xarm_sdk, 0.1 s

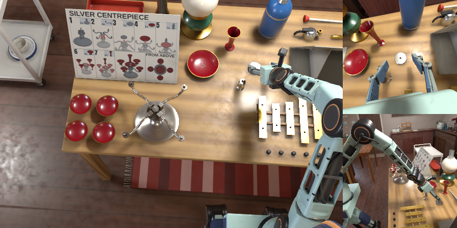R 675 11 96, 60 9 -79, 16 -99 0, 80. Base. Camera -19 340 1381, 35 1 -94, 5 -100 1
arm.set_servo_cartesian([674.7, 10.7, 96.3, 179.9, -37.6, 9.1])
arm.set_gripper_position(492)
base.move(0.0, 0.0, 0.0)

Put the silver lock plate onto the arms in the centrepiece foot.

arm.set_servo_cartesian([686.6, 14.2, 77.3, 179.8, -38.1, 9.1])
base.move(0.1, 0.2, 0.0)
